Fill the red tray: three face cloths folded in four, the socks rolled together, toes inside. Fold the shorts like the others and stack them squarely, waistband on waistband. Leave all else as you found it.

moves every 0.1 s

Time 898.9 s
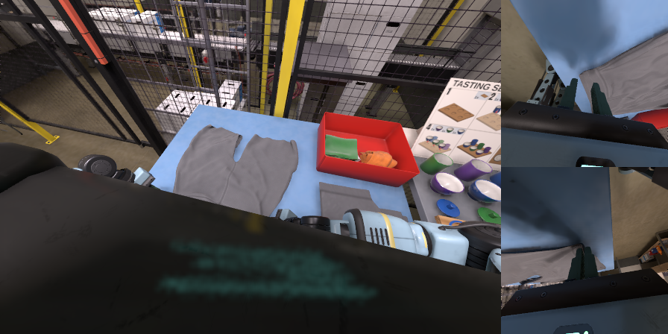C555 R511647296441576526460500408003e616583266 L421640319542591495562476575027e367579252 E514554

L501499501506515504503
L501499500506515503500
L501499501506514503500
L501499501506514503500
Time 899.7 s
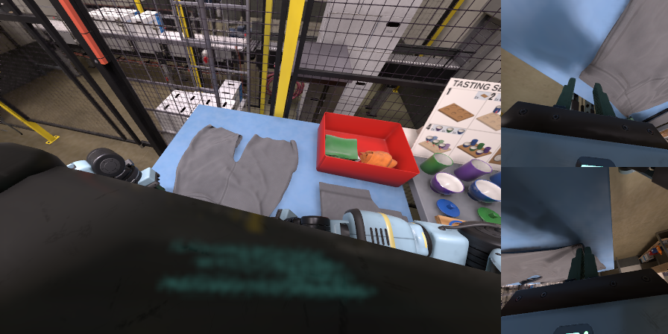C555 R511647296441576526460500408003e616583266 L422639319529595495590474534034e365574258 E514554

L501499501506515503503
L502499500506514503500
L501499501506514503500
L501499501506515503500
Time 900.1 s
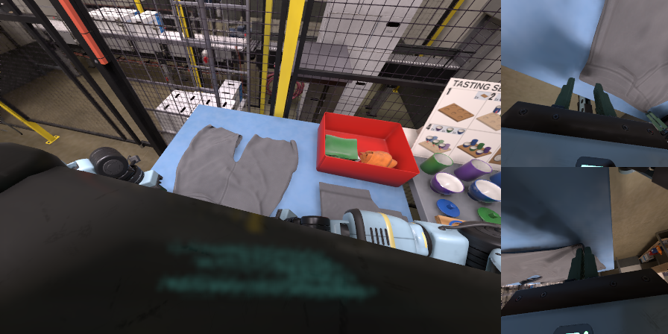C555 R511647296441576526460500408003e616583266 L423639319524597497597476511037e365572260 E514554

L501499501506514503500
L501499500503508502500
hold
L500500500
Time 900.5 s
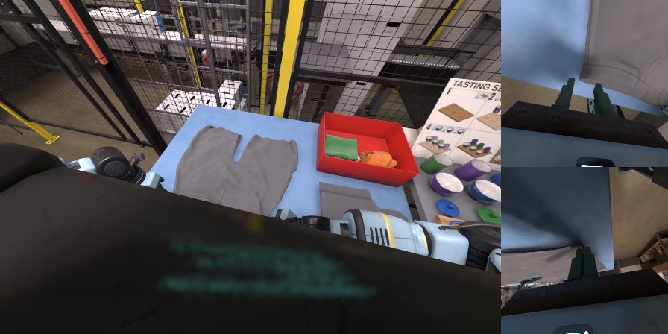C555 R511647296441576526460500408003e616583266 L423639320521598499598479497037e364570261 E514554

L500500500500500500500
hold
L500500500
R500501500 L500501500
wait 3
